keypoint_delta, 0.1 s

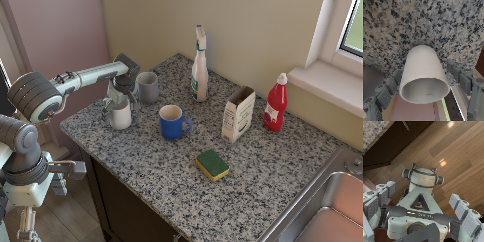R -255 638 380, 0 100 0, -7 0 -100, 116. L -215 854 920, -23 95 21, -67 0 -74, 101. Camera 1781, 0 70 72, 100 0 0

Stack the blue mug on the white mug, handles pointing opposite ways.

R500500500 L500500500497500497503499504
